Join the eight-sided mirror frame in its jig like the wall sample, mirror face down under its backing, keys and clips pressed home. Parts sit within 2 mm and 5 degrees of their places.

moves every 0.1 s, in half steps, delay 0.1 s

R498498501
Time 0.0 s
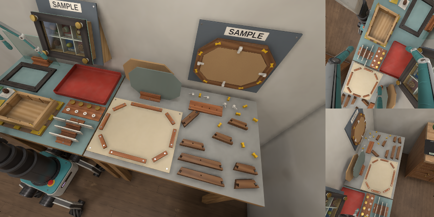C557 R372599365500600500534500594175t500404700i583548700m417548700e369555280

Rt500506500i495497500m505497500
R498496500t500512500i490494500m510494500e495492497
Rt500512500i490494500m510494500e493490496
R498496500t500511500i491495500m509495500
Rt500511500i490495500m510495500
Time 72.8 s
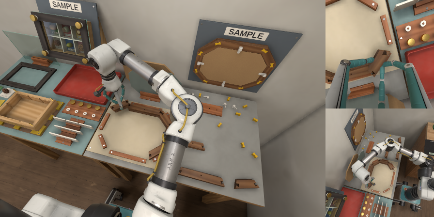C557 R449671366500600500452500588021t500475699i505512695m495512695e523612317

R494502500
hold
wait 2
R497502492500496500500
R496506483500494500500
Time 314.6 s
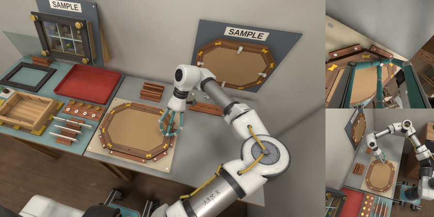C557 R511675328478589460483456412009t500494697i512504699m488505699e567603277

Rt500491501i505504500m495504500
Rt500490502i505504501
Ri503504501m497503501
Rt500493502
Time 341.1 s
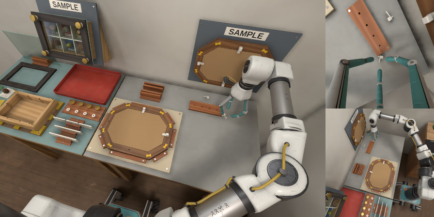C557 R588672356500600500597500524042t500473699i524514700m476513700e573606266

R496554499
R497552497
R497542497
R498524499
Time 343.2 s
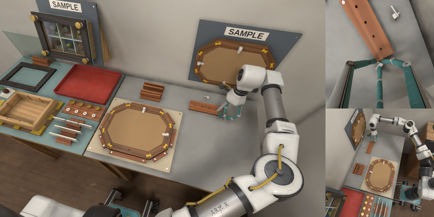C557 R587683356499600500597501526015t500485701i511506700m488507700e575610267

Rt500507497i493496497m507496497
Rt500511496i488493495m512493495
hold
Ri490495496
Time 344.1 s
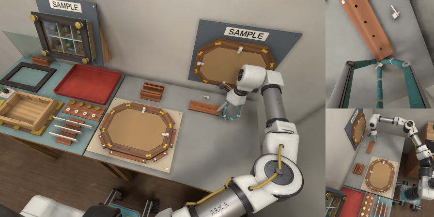C557 R587683356500600500597501526012t500486700i510505699m489505699e575610267

R469436487501524498500
R444442476500546500500
R421460464500566500500t500507498i493496498m507495498
R401480455499584502500
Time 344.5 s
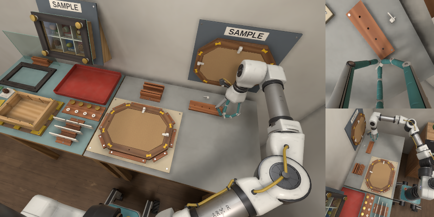C557 R582675354500600500599500511012t500487700i510506699m490506699e574606265

R388490449500594500500m508495497
R382500447500600500500e507486467
R384512448499598502500e510500469
R399532456499586502500i491494496m510494496e513520482
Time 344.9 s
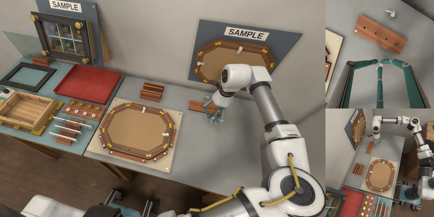C557 R565674347501600500592500462013t500487700i510507699m489507700e576604258

R418548464500570503500t500508497i490494496m511493496e512526489
R445550475499548502500t500507497i491494496m509494496e510524495
R468540486500530500500t500506498i493495497m508495497
R484524491
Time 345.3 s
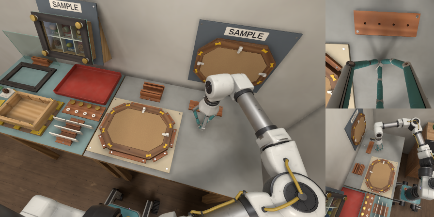C557 R553681341500600500572500431012t500487699i510506699m489507700e577606255

hold
Ri492496497
hold
Rt500508498i490495497m509494497
Rt500509497i489494496m510493496
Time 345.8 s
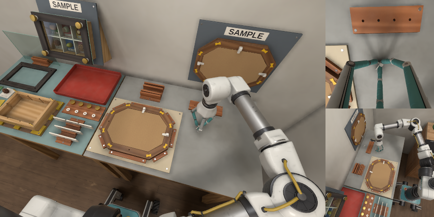C557 R552683341500600500569500428012t500487699i511506699m490507699e578607255

Rt500507498i491496497m508495497
Rt500502499i497498499m503498499
Rt500499500i501500500m499500500
Rt500498500i501501500m499501500
Rt500498500i502501500m498501500
Rt500497500i502501500m497501500
Rt500494500i505503500m494503500
Rt500487500i512507500m487507500
Rt500484500i515509500m485508500
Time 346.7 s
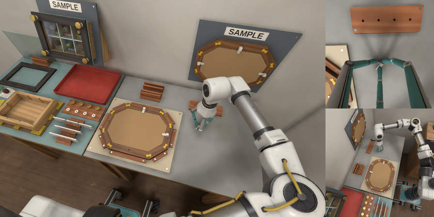C557 R552683341500600500569500428019t500483699i513507699m487508699e578607255

Rt500486500i513508500m486507500
Rt500491500i509505500m491505500
Rt500498501i502502501m497501501
Rt500502500i497498500m503499500
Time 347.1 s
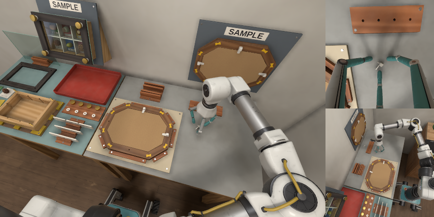C557 R552683341500600500569500428053t500467699i528516699m472516699e578607255

Rt500508499i490494499m510495499
Rt500510498i488493498m512493498
R497492500t500508498i490494498m510494498
R496482499t500507499i493496498m508495498
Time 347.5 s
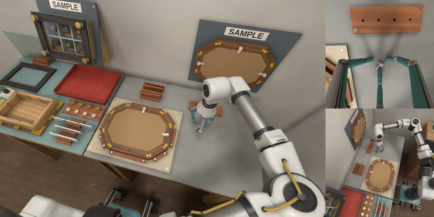C557 R552683341500600500569500428037t500473698i521512698m479512698e578607255

R496470499t500497502i506504502m494503502
R497464497
R498460499
R498458499m497502501
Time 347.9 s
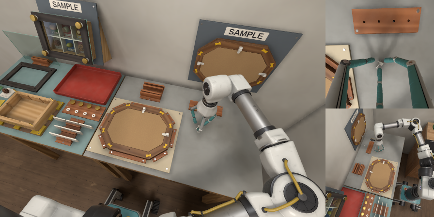C557 R552680341500600500569500428037t500474699i521512699m479512699e578606255

R498454499
R497452497
R497462497
hold
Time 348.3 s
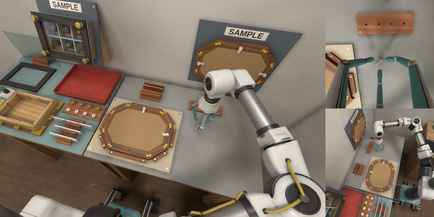C557 R552673341500600500569500428042t500473700i523514699m476514700e577604255

R498488499
hold
hold
hold
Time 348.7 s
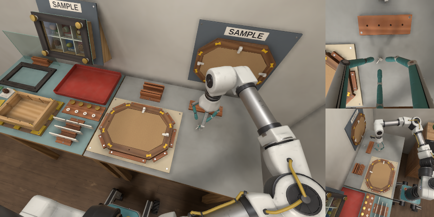C557 R552671341500600500569500428042t500473700i523514699m476514700e577603255

R503498497503498508500t500503500i498498500m503499500
R510498495509494518500t500505500i496497500m505497500
R523498488519488537500t500505500
R534500485530480554500t500505500i496498500m504497500
